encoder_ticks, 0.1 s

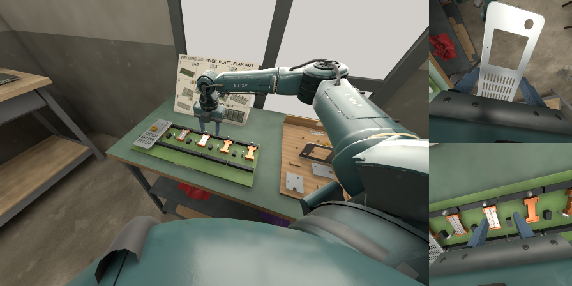R joints 92 39 -101 85 -88 81 90, 529 -214 78, 2 -1 -100, -71 -71 0, 54. L joints 124 84 -105 130 -75 102 -117, 309 332 210, 0 0 -100, -26 97 0, 85. Torso joints 371. Base. Head -25 46. Camera 102 -34 480, 63 -30 -72, -43 -91 0
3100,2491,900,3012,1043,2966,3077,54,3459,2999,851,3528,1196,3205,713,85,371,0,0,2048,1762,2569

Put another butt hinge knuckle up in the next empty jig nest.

3106,2593,901,3062,1040,2973,3014,73,3459,2999,851,3528,1196,3205,713,74,371,0,0,2048,1762,2569
